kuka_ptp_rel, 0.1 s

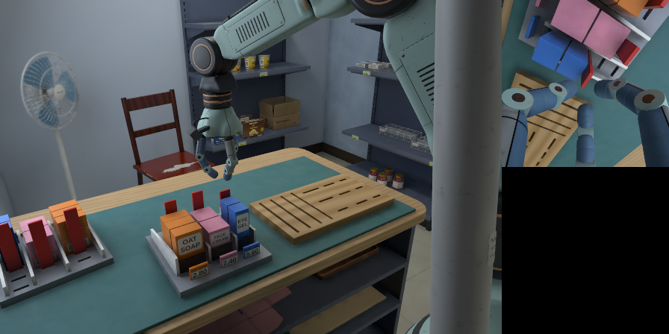R joints -20 17 90 -3 66 25, 458 166 1045, -2 0 -100, 100 -6 -2, 21, tips 0 -19 146, 16 10 147, -16 9 147. Torso joints 247. Base. Camera -195 536 1378, 76 -52 -40, -57 -82 -3

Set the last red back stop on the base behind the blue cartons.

PTP_REL {A1 -1.23, A2 -1.95, A3 1.53, A4 -0.15, A5 0.51, A6 1.25}
GRIP(21.2)
